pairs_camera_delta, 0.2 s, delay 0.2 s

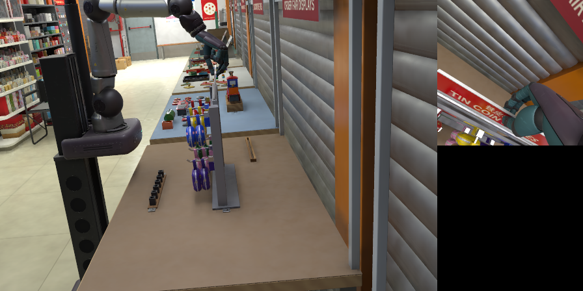R -11 -248 1464, -2 97 23, 100 3 -5, 0, tips 16 39 124, 24 54 125, 7 55 125, -10 43 56, -22 41 51. Base. Camera 617, -9 -95 -30

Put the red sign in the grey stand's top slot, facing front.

position x=-8 y=+2 z=+6 rotation rx=+0.4 ry=+1.6 rz=-5.3 grip=-1 thumb thumb_x=+3 thumb_y=+15 thumb_z=-5 index index_x=-2 index_y=-8 index_z=-2 middle middle_x=-1 middle_y=-8 middle_z=-4 ring ring_x=+0 ring_y=+0 ring_z=+0 little little_x=+1 little_y=-1 little_z=+1 | base forward=+0 left=+0 turn_left=+0.0
